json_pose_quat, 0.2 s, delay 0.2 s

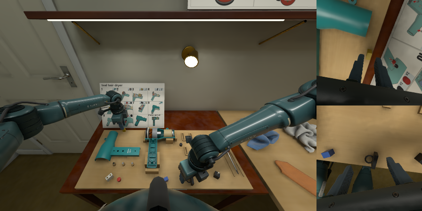R 281 -132 796, 0 0 -100, 37 -93 0, 71. L 553 220 789, 0 -1 -100, 100 5 0, 23. Base. Head 0 38. Camera 116 0 1290, 79 0 -61, 0 -100 0
{"right": {"position": [0.281, -0.132, 0.796], "rotation": [0.000, 0.983, 0.186, -0.001], "gripper": 0.071}, "left": {"position": [0.553, 0.220, 0.789], "rotation": [0.002, 0.688, 0.726, -0.004], "gripper": 0.023}, "base": [0.000, 0.000, 0.000], "head": [0.001, 0.662]}

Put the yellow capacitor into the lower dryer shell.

{"right": {"position": [0.281, -0.133, 0.796], "rotation": [0.000, 0.982, 0.187, -0.001], "gripper": 0.031}, "left": {"position": [0.552, 0.220, 0.775], "rotation": [-0.001, 0.691, 0.723, -0.001]}}
